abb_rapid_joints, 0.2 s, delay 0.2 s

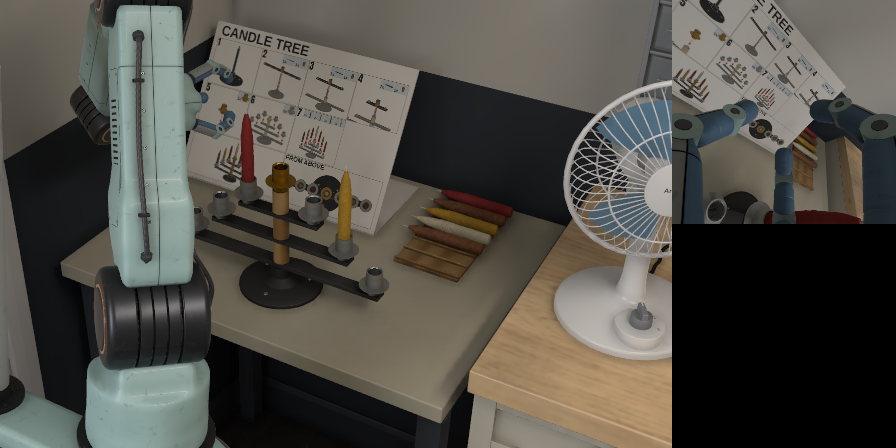R joints -48 12 128 66 -62 38, 465 249 285, 95 -10 -30, -2 -96 27, 51, tips 0 -34 146, 29 17 147, -29 17 146. Torso joints 222. Base. Camera -771 -627 1039, 74 39 -55, 48 -88 2
MoveAbsJ [-48.2,12.2,127.6,65.9,-61.6,38.0], vmax, fine, tool0;
g_MoveTo 51.0;
Set_thumb [0.0,-33.7,146.4];
Set_index [29.0,16.8,146.6];
Set_middle [-28.9,16.6,146.3];
Set_torso [222.4];
Set_base [0.0,0.0,0.0];

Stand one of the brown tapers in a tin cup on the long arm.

MoveAbsJ [-34.2,9.1,120.2,57.1,-33.7,23.1], vmax, fine, tool0;
g_MoveTo 51.3;
Set_index [29.1,16.9,146.3];
Set_middle [-29.1,16.7,146.3];
Set_base [0.2,0.1,0.0];
